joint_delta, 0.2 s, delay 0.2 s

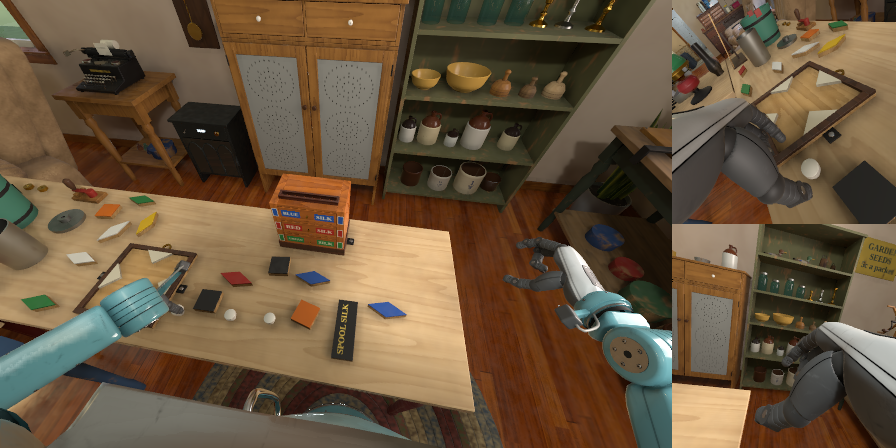R joints -14 25 14 125 35 -40 30, 452 -309 202, 51 43 -74, 85 -35 39, 41, tips 15 8 124, 15 85 125, 6 43 74. L joints -21 54 -10 125 3 -91 125, 297 444 71, 21 -2 -98, -9 -100 0, 41, tips 15 -8 124, 15 -86 125, 6 -43 74. Torso joints 379. Base. Camera 122 12 651, 64 10 -76, 15 -99 0

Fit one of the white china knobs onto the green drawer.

R500500500500500500500501t500500500i500501500m500500500 L531466464439469535493490t500493500i500508500m500500500
